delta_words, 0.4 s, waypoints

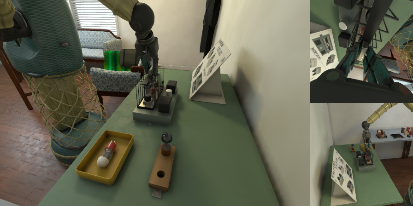R -17 236 665, 12 88 46, -97 0 25, 24. Camera 440, 0 54 84, 100 0 0

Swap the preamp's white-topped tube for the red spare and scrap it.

R left 7 up 47 open 54
